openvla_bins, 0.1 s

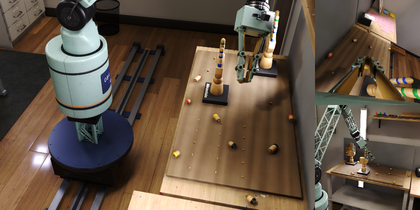R 318 -107 1293, -18 98 -5, -97 -19 -13, 17. Base. Camera 917, 0 -77 -64

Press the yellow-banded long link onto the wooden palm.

125 111 134 106 130 128 0 128 128 128
